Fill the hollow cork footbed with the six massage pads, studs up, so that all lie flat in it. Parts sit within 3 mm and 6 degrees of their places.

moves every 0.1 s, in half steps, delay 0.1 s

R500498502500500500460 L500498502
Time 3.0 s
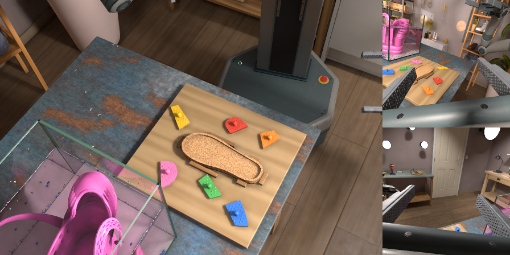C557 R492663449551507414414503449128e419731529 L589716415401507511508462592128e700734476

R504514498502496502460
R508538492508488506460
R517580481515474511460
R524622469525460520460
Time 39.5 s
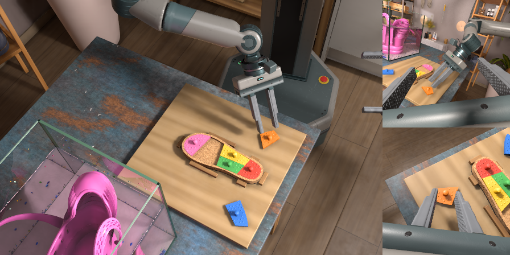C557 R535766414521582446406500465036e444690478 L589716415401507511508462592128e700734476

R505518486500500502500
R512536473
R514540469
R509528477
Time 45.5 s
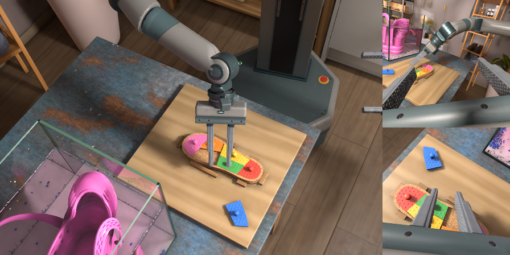C557 R500761381498582443400499502036e443686479 L589716415401507511508462592128e700734476

R528504404492438498500e550518467
R525512413492444498500
R523522421492450498500
R518524439494460498500
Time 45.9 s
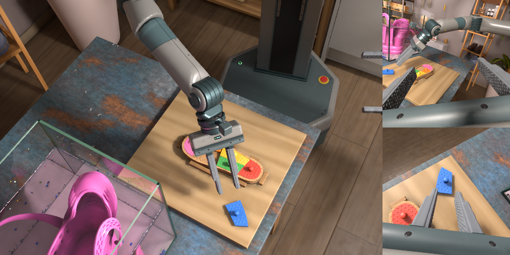C557 R505762364520580444406500466036e450687474 L589716415401507511508462592128e700734476

R512518465
hold
R502502498498496500500
hold
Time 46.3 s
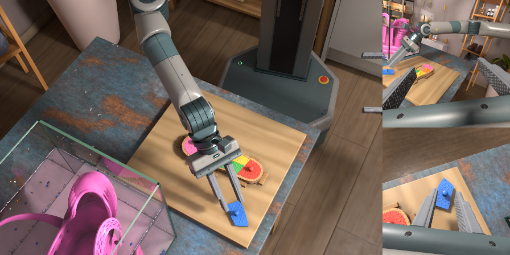C557 R507765356530579447413500450036e457694470 L589716415401507511508462592128e700734477

hold
hold
hold
R507518488
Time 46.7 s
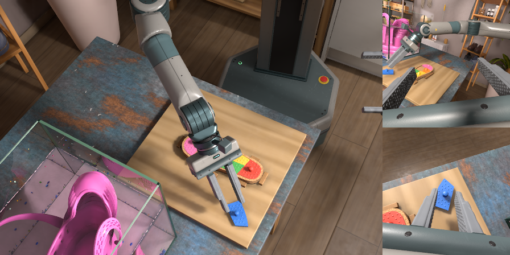C557 R508765356531579447414500450036e457694470 L589716415401507511508462592128e700734477

R515536477
R518542475
R513530481
hold
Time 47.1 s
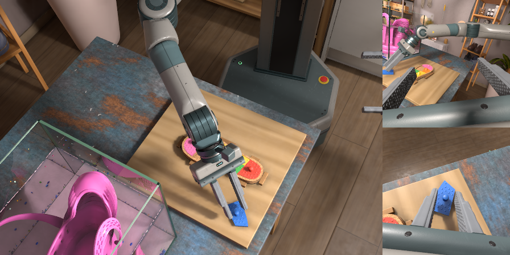C557 R510771352531579447414500449036e463699468 L589716415401507511508462592128e700734477

R502502498498500500464
R498498502
hold
hold
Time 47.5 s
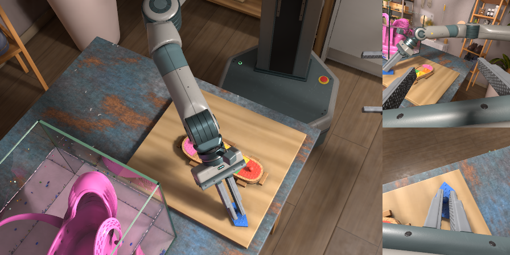C557 R510772352531579446414500449013e464699467 L589716415401507511508462592128e700734476

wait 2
R500464504
R498434504500502500500
R495414510500512500500
R491420519502526500500
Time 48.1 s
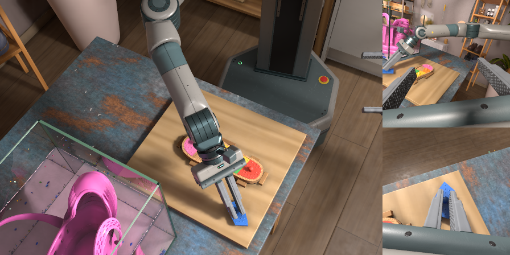C557 R510768351531578446414499450013e463697468 L589716415401507511508462592128e700734476

R484442527500540498500
R478462533500552498500
R478478539500558498500e482454507
R473488542500566500500
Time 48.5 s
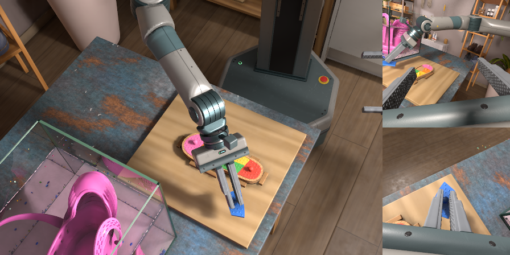C557 R508758355519579441405500469013e457684469 L589716415401507511508462592128e700734477

R471492548500572500500
R469494552500580500500
R464496558500588500500
R464496560498592500500
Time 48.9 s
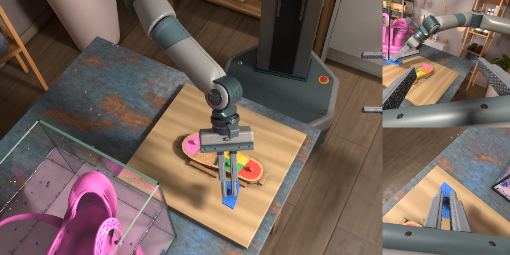C557 R503757362496579439400500507013e457680469 L589716415401507511508462592128e700734477

R464496564498594500500e550498475
R464496568498594500500e558500471
R466496570500594500500e562504472
R465498574502594500500e566510472
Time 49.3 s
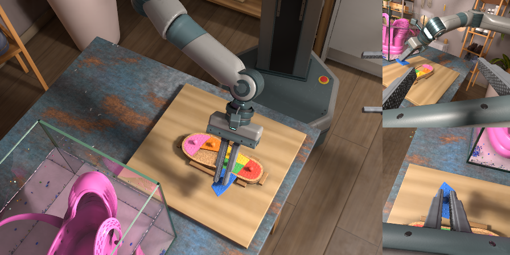C557 R499757371470578446413501548013e462680467 L589716415401507511508462592128e700733477

R467498574502594500500e568514472
R471500576502594500500
R473500579502594500500
R475504581502594500500
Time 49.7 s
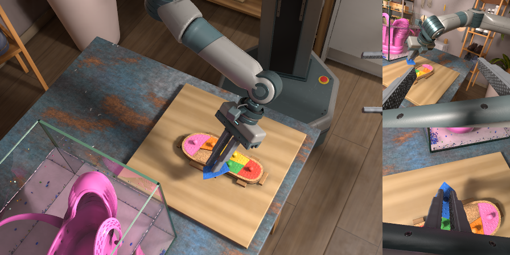C557 R493757381448579467447501585013e471681463 L589716415401507511508462592128e700734476

R477508581502592500500
R482516571500582500500
R484524559500566502500e543530489
R492532540500544502500e537524492
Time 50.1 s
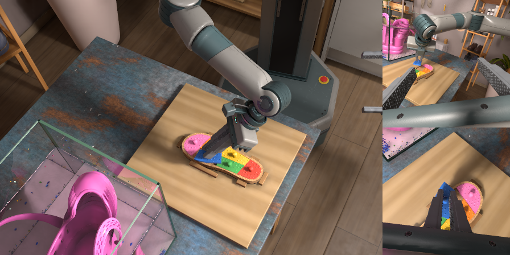C557 R489758394439579499498500600013e480687460 L589716415401507511508462592128e700734476

R495540522e528526496
R497536510500510500500
hold
hold
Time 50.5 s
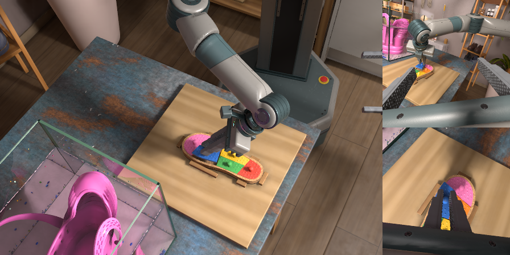C557 R489764398438578508513500599013e482689460 L589716415401507511508462592128e700734477

hold
hold
hold
R498500504
R498502504
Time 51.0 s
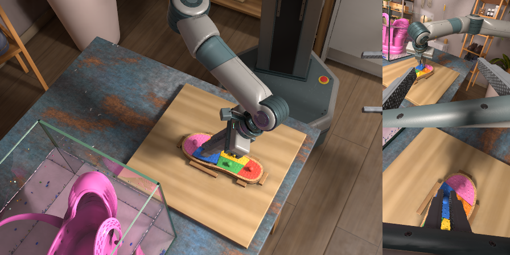C557 R489765398439579508513500599013e483690460 L589716415401507511508462592128e700734476

R498506504
R498508504
R500510504
R500510502
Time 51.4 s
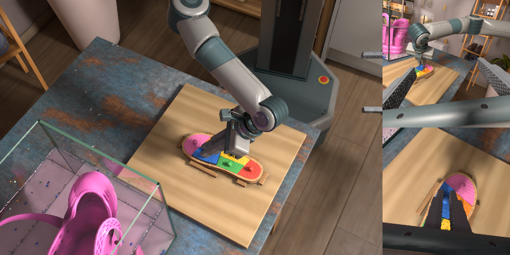C557 R488766398439579508513500599013e483691460 L589716415401507511508462592128e700734476

R500508502
hold
R498504504
hold
